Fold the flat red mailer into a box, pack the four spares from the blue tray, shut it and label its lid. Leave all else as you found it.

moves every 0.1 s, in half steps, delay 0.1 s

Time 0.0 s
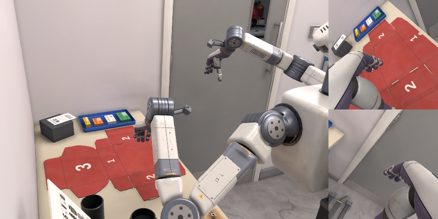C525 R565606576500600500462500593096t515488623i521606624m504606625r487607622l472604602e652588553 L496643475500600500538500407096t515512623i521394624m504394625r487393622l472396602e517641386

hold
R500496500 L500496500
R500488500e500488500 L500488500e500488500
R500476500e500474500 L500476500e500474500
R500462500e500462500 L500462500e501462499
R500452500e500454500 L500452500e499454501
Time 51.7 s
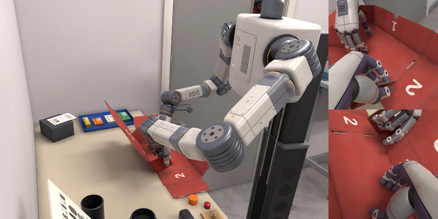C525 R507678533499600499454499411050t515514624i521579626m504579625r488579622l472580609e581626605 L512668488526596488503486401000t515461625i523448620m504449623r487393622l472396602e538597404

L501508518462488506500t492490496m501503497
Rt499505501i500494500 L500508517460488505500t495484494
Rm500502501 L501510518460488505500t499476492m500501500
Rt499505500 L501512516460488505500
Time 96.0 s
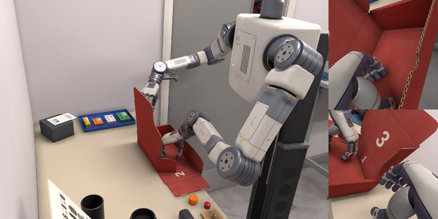C525 R493650566491596474469472409047t515516624i521578626m504578626r487578621l472580609e574595633 L517678515499600501594501466045t519481624i521423625m504422625r488421622l472419609e560628425

R584508480516524493500 L499448499t501535497i499467496m500465499r500476500l500481493e482490501
R590504466516524493500 L500422503t496519497i500488497m500479498l500490495
R577502445516516493500 L509420492499494499500t495504499m500497500r500493499
R556504423513506493500 L516426476500484497500i500503502m500505501
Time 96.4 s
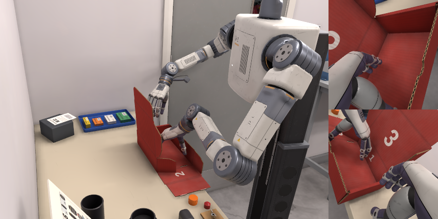C525 R506651563492598484456482412047t515516624i521578626m504578626r487578621l472580609e581584639 L517670515501600500594500467096t520514622i521390623m504388624r488395622l472397603e557626425

R532510413513498493500e486578466 L529446450500470497500i500502501m500506501
R520516408514496492500 L544466427500460497500t499499500
R503530419513496493500 L555482410499452496500e554512461
R484546438511496495500 L559488406499450496500e559512460
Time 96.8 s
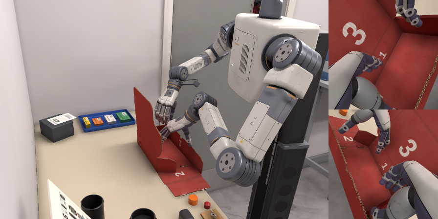C525 R514653548497600493455492411047t515516624i521578626m504578626r487578621l472580609e579594634 L522658507502600501599498484096t516512623i521394624m504393625r488393622l472397603e561627422

R470562451509494494500 L559490406499448496500e561508460
R461566460507494496500 L557490409499450496500
R471550473 L542494431499462496500
R486524486503498500500 L522498465
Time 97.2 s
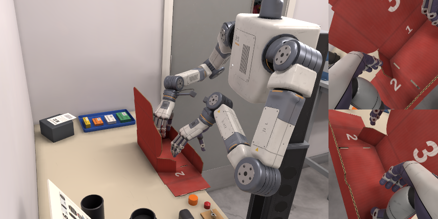C525 R509665536501600500458500409047t515516624i521578626m504578626r487578621l472580609e571613619 L535655487504600502598495521096t515512623i521395624m504394625r488393622l472397603e576629412

hold
hold
hold
hold
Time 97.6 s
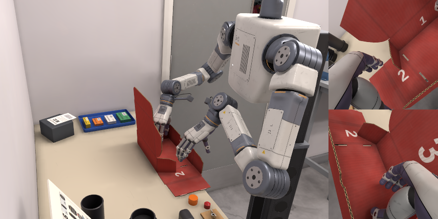C525 R508666535500600501458501409047t515516624i521578626m504578626r487578621l472580609e570614619 L537655485505600502597495526096t515512623i521395624m504394625r488393622l472397603e577629412

L501500499
R501500501 L504500499
R501500501 L504500499
hold
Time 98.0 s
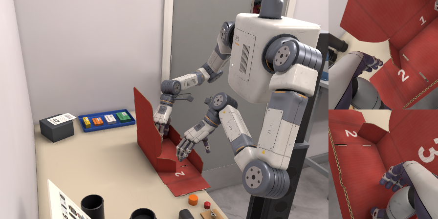C525 R509666536500600501458501409047t515516624i521578626m504578626r487578621l472580609e571614619 L537655485505600502597495525096t515512623i521395624m504394625r488393622l472397603e577629412

hold
hold
R503500500500502500500 B500499501
R506500500 L500502497 B501497504
R508500500500504500500 L501500496500502500500 B501495507
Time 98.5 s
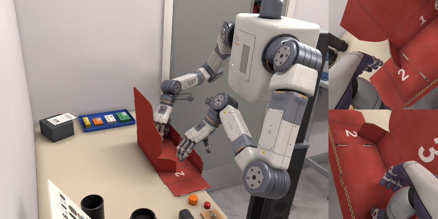C525 R509666536500600501458501409047t515516624i521578626m504578626r487578621l472580609e571614619 L537655484505600502597495526096t515512623i521395624m504394625r488393622l472397603e577629412

R510500499500504500500 L503500494500504500500 B501492510
R514500497500506500500 L504500493500506500500 B502490513
R517500497500506500500 L506500492500508500500 B503488516
R517500497500508500500 L503500492500508500500 B503487518
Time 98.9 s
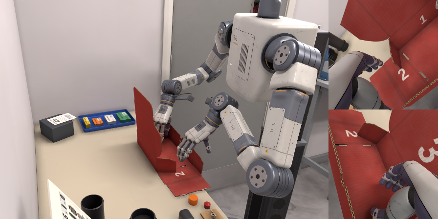C525 R509666536500600501458501409047t515516624i521578626m504578626r487578621l472580609e569614621 L537655484505600502596495526096t515512623i521395624m504394625r488393622l472397603e579628412

R517500497500508500500 L503500489500508500500 B503486519
R518500496500508500500 L503502489500508500500 B503485520
R518500496500508500500 L504500487500508500500 B503484521
R520500495500508500500 L503500489500508500500 B502484521
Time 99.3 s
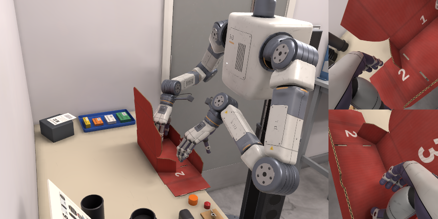C525 R509666535500600501458501409047t515516624i521578626m504578626r487578621l472580609e564615624 L537655484505600502596495526096t515512623i521395624m504394625r488393622l472397603e583626412

R518500496500508500500 L502500487500508500500 B502484521
R518500496500508500500 L502500487500508500500 B502485520
R516500496500508500500 L502500487500508500500 B501486519
R513502496500508500500 L502500490500508500500 B501487517
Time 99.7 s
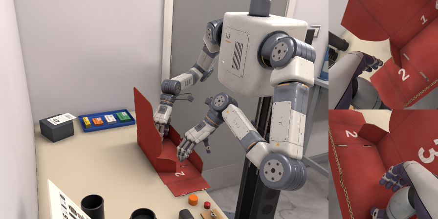C525 R509666535500600501459501409047t515516624i521578626m504578626r487578621l472580609e559616627 L537655484505600502596495526096t515512623i521395624m504394625r488393622l472397603e588624414

R513500496500506500500 L502500490500506500500 B501489515
R510500496500506500500 L500500492500506500500 B501491512
R509500497 L499500493 B500493509
R506500497500502500500 B500495506
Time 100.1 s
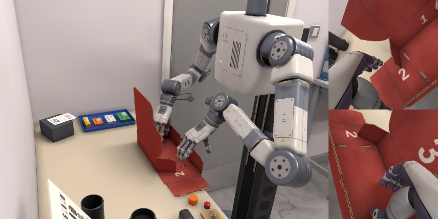C525 R509666535500600501458501409047t515516624i521578626m504578626r487578621l472580609e557617629 L537655484505600502596495526096t515512623i521395624m504394625r488393622l472397603e592622415

L501500499500502500500 B500498503
hold
hold
hold
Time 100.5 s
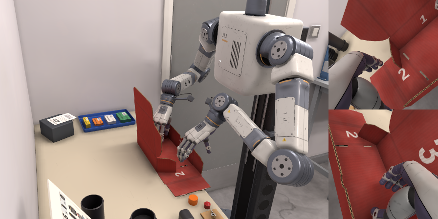C525 R509666535500600501459501409047t515516624i521578626m504578626r487578621l472580609e556617629 L537655484505600502596494526096t515512623i521395624m504394625r488393622l472397603e593621415

hold
hold
hold
hold
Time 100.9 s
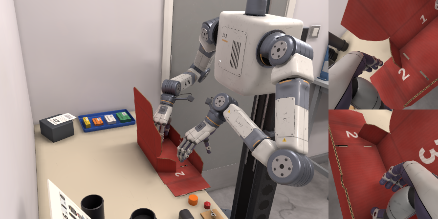C525 R509666535500600501459501409047t515516624i521578626m504578626r487578621l472580609e556617629 L537655484505600502596494526096t515512623i521395624m504394625r488393622l472397603e593621415

hold
Le514508509
Le521512513
hold
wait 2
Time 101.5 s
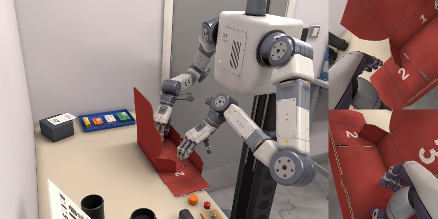C525 R509666535500600501459501409047t515516624i521578626m504578626r487578621l472580609e556617629 L538655484506600502596494526096t515512623i521395624m504394625r488393622l472397603e596622416

hold
R500520500 L500516506501498499500
R500540503 L498532510500496497500
R500552503500502500500 L498544516501494496500
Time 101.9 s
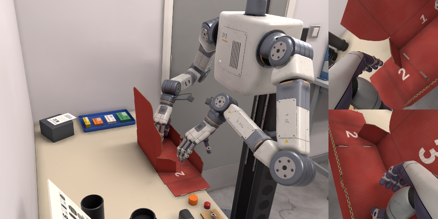C525 R509667535500600501459501409047t515516624i521578626m504578626r487578621l472580609e556617629 L537656484506600502596494526096t515512623i521395624m504394625r488393622l472397603e596623417

R499552504 L497544514501492496500
R499552504 L497544514501492496500
R500550503 L494540514500492497500
R500532503 L477532517497492506500
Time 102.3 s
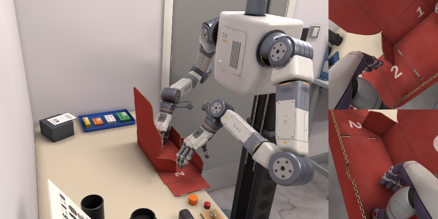C525 R509677536500600501458501409047t515516624i521578626m504578626r487578621l472580609e558619628 L537664487508600503595491531096t515512623i521395624m504394625r488393622l472397603e597625421

R503528506m500502500 L457520519494492514500
Rm500503500 L439512512494492514500e468514528
Ri500502501 L436506509496492510500e463510525
Rt501501501i500503501 L442502520499494504500e459512532
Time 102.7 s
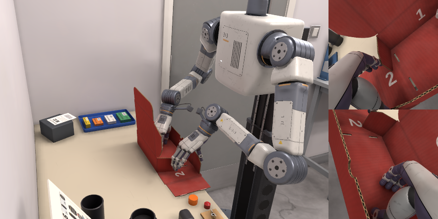C525 R508678535499600500458499409046t514515624i521576625m504577625r487578621l472580609e558619628 L531669490502600501593498536096t515513622i521395624m504394625r488393622l472397603e594628426

Rm500502501 L456500540500496503500t502498501e461518546
Ri501504501 L464498555t503498501e461520555
Ri501505501 L471498562500498500500e464520560
L471498565t504499501e465516562
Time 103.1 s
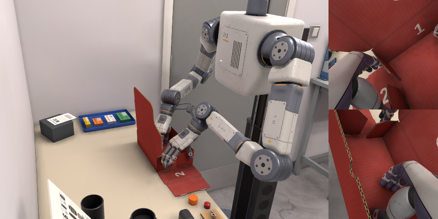C525 R508678535500600500458500409047t514515624i521575625m504578625r487578621l472580609e558619628 L522669495500600500592500539096t513512623i520395624m504394625r488393622l472397603e587631434

Ri501506501m500501501 L474498562t506500500i502498499e467512557
L482500542i502497499
Rt501502501m500500501 Lt504502499
Ri501506500 Li500498499
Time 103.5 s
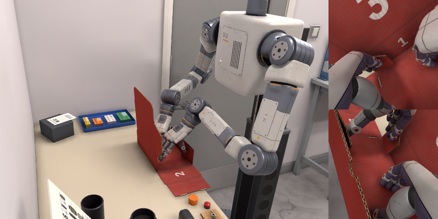C525 R508678535500600500458500409047t515516624i521576625m504579625r487578621l472580609e558619628 L517669506500600500592500539096t516510623i521396625m503395626r488393622l472397603e581634444

Rt501501501i501507500 L499498496t501502500m501499500
L507488485t500502500
L515476472t498503499m501498499
Ri500502500 L520466466499502501500
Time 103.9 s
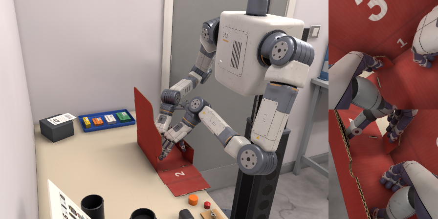C525 R508678535500600500458500409049t515516625i522581625m504578625r487578621l472580609e558619628 L518667505500600500592500539096t518511624i521398626m504395626r488393622l472397603e582633442

Ri499501500m499499500 L520458472499504504500t498503499
Ri499500500 L520454475497506506500t498502499i500494498m499500500
Rt502502500 L519454479497506506500t498503499i500493498
Ri500499501 L509470486t499501500i500496499
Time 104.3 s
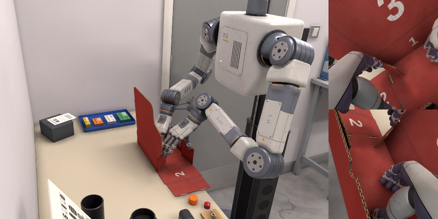C525 R508678535500600501458501409049t514515625i521581625m504578625r487578621l472580609e558619627 L523659499496600499593504537096t515513623i521396625m504393625r488393622l472397603e585632436

R501528507i500498501 L502488493499500501500t500499501
hold
Ri500498501
Ri499497500m501500500
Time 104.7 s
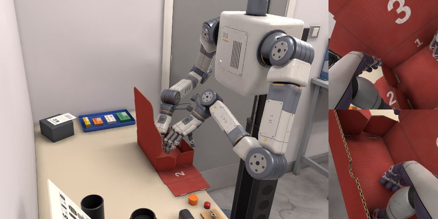C525 R508678535500600500458500409049t515515625i521580626m503578625r487578621l472580609e558619628 L524656498495600498593505536096t515513623i521395625m504393625r488393622l472397603e585632435

hold
Rt503503500i499496500 L496502501
L493502501
Rt503504500
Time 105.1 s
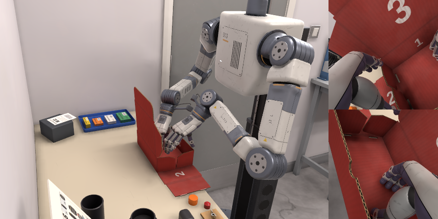C525 R508678535500600500458500409049t514515625i521580626m504578625r487578621l472580609e558619628 L524656498495600498593505536096t515512623i521395625m504393625r488393622l472397603e585632435

Ri499495500
L496500501
Rt503505500i499494499
Rt504505500
Ri500494499 L511504492498506507500t500484502i500512501m500513501r500512500l500510505e512490472
L537508475495516521500e542478434
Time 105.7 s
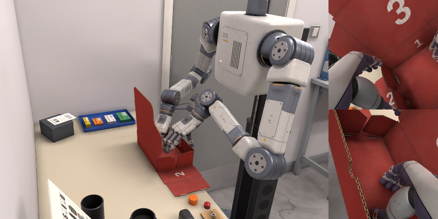C525 R508678535500600500458500409049t514515624i521580625m504578625r487578621l472580609e558619628 L523656498495600498593505536096t515512623i521395625m504393625r488393622l472397603e584632436

Rt504506500i500494500 L561510460492524532500i500512500m500512500r500511500l500510504e572462405
Rm499500501 L573512454494528537500i500510499m500511499r500511500l500511502e588450398
Rt503506500 L571510453494528537500i500511500m500512500r500511500e589438402
Ri500494500 L570512454494528537500t500499498i500511500m500512500r500511500l500507500e583432411
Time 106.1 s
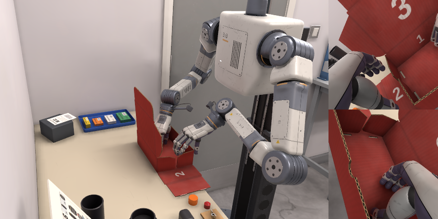C525 R508678535500600500458500409048t515515624i521578625m504577625r487578621l472580609e558619628 L532657492476597496594524523070t515495626i521412625m504410625r488409622l472411609e596625421

L566518456494526537500t500493499i500505500m500505500r500504500l500505500e575428422
Rt503507500 L563532456495526535500t500490500i500503500m500504500r500505500e563432436
Rm499501500 L552552461497526534500t500498500i500502500e546446455
L537572469500524528500t500490499i500508499m500505499e524470476
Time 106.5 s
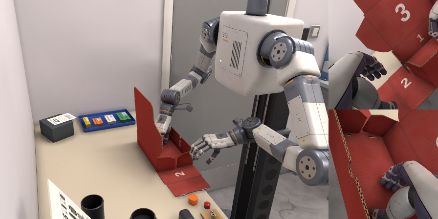C525 R508678535500600500458500409048t515515624i521578625m504577625r487578621l472580609e558619628 L547661482451587499587549503052t515488625i521422625m504421625r488420622l472419609e613610404

Rm499502500 L524582476502522525500t500497500i500502500m500501500e506492494
L517588478502520523500t501486498i500505499m500503499e494506506
Rt503508499m500501500 L503574480503518520500t500501500i500496500m500499500
L479550484501512513500
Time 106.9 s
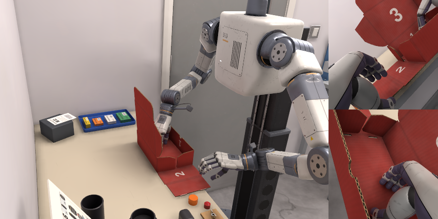C525 R508678535500600500458500409048t515515624i521578625m503578625r487578621l472580609e558619628 L551675478438578507578562492042t516482624i521426625m504424625r488421622l472420609e613609403

L459524489500506508500m500498501
Rm501500501 L449506491
Rt503509500 L455482494500502500500
L472454494500506494500
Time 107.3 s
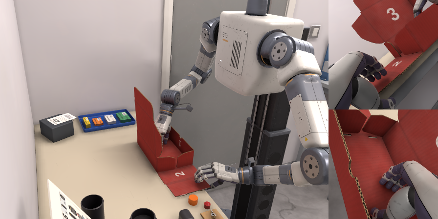C525 R508678535500600499458499409049t515514624i521578625m503578625r487578621l472580609e558619628 L546681476433573511572568488047t515484624i521423625m504422625r488421622l472420609e610611404

L482432498497516489500
L483424505496526487500
Rt502510500m501500500 L476426515495532486500t499499500
Ri499493499 L473432524495534483500e482442462
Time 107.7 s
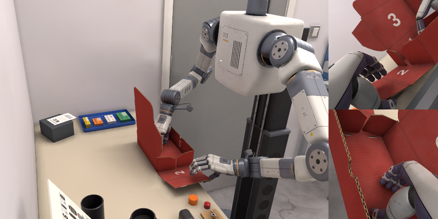C525 R508678535499600500458499409049t515515624i521578626m504578625r487578621l472580609e558619628 L542671476439577516575563480049t516486624i521423625m504422626r488421622l472420609e609602398

L468434533493532482500t498497500e474454470
L467438541493530482500e464466480
L468444550492528483500t498497500e451480487
Ri500499500m500498501 L469452558490528484500e429488493
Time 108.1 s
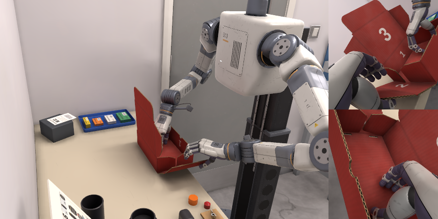C525 R508678535500600501458501409045t515516625i521574625m504579625r487578621l472580609e558619628 L537658481452584524575554462048t515485624i521423625m504422626r488421622l472420609e605593392

L471458565492526486500e409494501
Rt502509499i500501500 L469464566492524486500t501497500
L477476553492518489500
Ri500502501m500498501 L487488530t502497500
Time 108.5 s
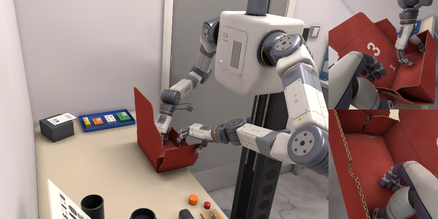C525 R508678535500600501458501409045t515516625i521574625m504579625r487578621l472580609e558619628 L533650493464590526572544446048t513485624i521423625m504422626r488421622l472420609e589591391

Ri500503501 L500506494501498499500
Ri500504501m499497501 L513522462507486507500
Ri500505501 L522534440510478513500t502498500
L527540430511474514500e612506495
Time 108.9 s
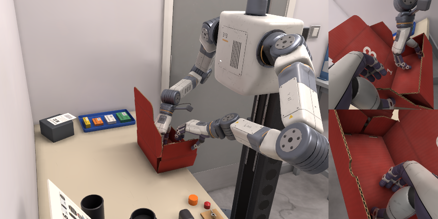C525 R508678535499600500458500409045t515516624i521574625m504579625r487578621l472580609e558619628 L532650494466590526572543445046t514483624i521422625m504422626r488421622l472420609e588592392

Rt502508499i501506500 L529542430510474513500t501499500e592496497
Ri501507500m500496500 L538542430507472510500t501500500
L549526433503476506500t500501500
Ri501505501 L560500433499480499500
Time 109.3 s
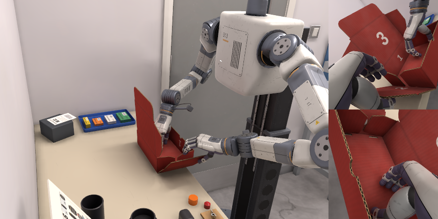C525 R508678535499600500458500409047t515516624i521577625m504579625r487578621l472580609e558619628 L540658479453585523577553463046t516482624i521422625m504422626r488421622l472420609e611590391

L566480433496484490500t499501500
Rm500496501 L569472433495486486500
Rt502508500m500496501 L553476448495490489500t500501500
L527488471t500501500
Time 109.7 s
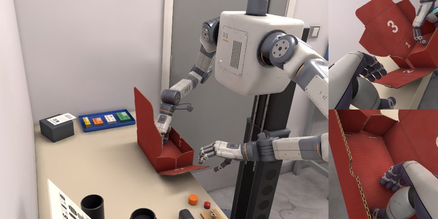C525 R508678535499600500458499409047t515516624i521577625m504578625r487578621l472580609e558619628 L552655467455587517582549470046t515483624i521422625m504422626r488421622l472420609e620579388

hold
L494502500500500497500
Ri500505500m500496500
Rt501508500 L496500501
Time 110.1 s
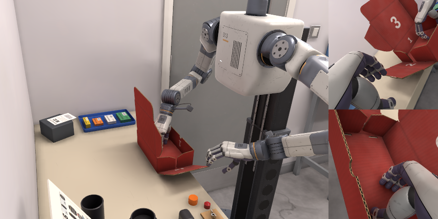C525 R508678535499600500458499409047t515516624i521577626m504578626r487578621l472580609e558619628 L556653464457589515584546471047t515484624i521422625m504422626r488421622l472420609e623573387

R501526504t501505500i500508500m499500500r500503500l500503500
R500508497t501504500i500507500
R497492486i500507500m500501500
R495490463t501502500
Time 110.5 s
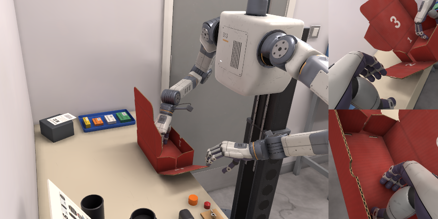C525 R509678535500600501458500409047t515517624i521580625m504578625r487580621l472583609e558619628 L556653464457589515584545471047t515484624i521422625m504422626r488421622l472420609e623573387

R491492445t500496500i500501500m500502500
R491506442t499494500i500496500m500502500
R485514447i500495500 L497502497
R464514451 L478500486496502493500
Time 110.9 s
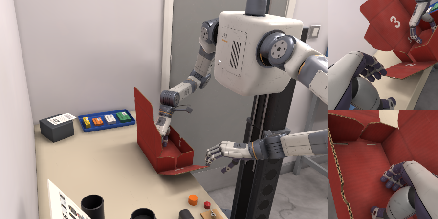C525 R507677527500600501458501409051t516516624i521585625m504580625r487581621l472583609e556625620 L555653464457589515584545471047t515484624i521422625m504422626r488421622l472420609e623573387

R440508452 L457498472495502486500
R424508451t500499500m500502500 L441494462493502482500
R422508451 L440496461493502479500
R420508452500502500500 L440494461492502480500
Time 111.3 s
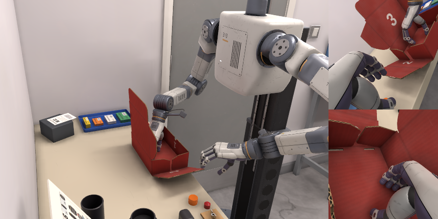C525 R496678516500600500458500409051t515513624i521579625m504580625r488581621l473583609e546631607 L548653458466593512588536468047t515484624i521422625m504422626r488421622l472420609e621570386

R421508454i499503501m500502501r500501500 L441494462492502480500
R420508452i499504501e447510431 L441494462492502480500
R422508451m500500501 L440496461493502479500
R422508451501502499500i500504500 L440496461493502479500e451488489
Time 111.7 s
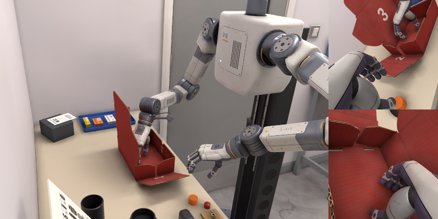C525 R484678507500600500458500409052t515513624i521579626m504581625r488581621l473583609e538632598 L538652452477597508591524466047t515484624i521422625m504422626r488421622l472420609e618569385

R428506458i500505500r500501501 L441496462493502479500
R458496491 L441496462492502480500
R490486530m501500500r499501500 L441496462492502480500
R509484564i500499500r499500500 L443494464492502480500
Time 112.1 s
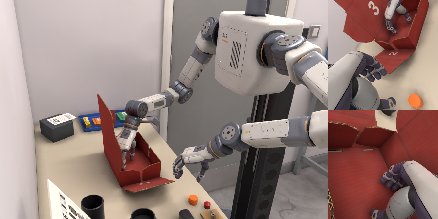C525 R471677499500600500457500410054t515513624i521583626m504581626r488582622l473583609e529632587 L528651444490599503592510463047t515484624i521422625m504422626r488421622l472420609e608567383

R514490572i500497500 L448492467492502480500
R509498552m499500500r500499500 L465494478495502486500
R504500524
hold
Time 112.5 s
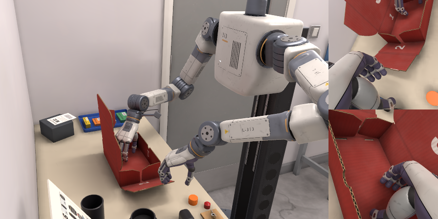C525 R473675511500600500457500410053t515513624i521581626m504581626r487582622l472583609e531630598 L518650438503600499592497462047t515484624i521422625m504422626r488421622l472420609e597564383

hold
hold
hold
hold
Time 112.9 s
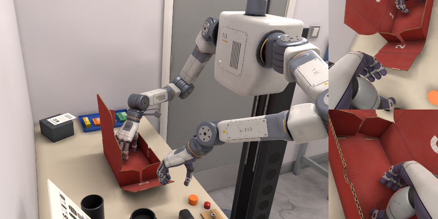C525 R473675512501600500457501410053t515513624i521581626m504581626r487581622l472583609e532630599 L518650437503600498592496462047t515484624i521422625m504422626r488421622l472420609e597564383

L503502500
hold
hold
hold
